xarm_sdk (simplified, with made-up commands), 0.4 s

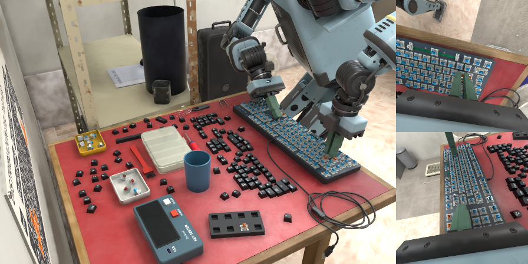R 191 312 784, -25 71 -65, 92 38 6, 0. L 107 531 791, 9 0 -100, -37 93 -4, 6. Base. Camera 514 1259 1346, -6 -84 -54, -100 9 -2
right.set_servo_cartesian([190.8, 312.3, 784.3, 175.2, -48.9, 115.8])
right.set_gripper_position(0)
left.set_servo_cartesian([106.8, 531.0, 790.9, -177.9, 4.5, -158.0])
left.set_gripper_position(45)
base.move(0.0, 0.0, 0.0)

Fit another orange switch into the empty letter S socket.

right.set_servo_cartesian([192.2, 309.4, 760.8, 176.5, -45.9, 114.6])
left.set_servo_cartesian([107.8, 531.8, 788.5, -179.5, 2.3, -157.7])
left.set_gripper_position(0)
base.move(-0.1, 0.0, 0.0)
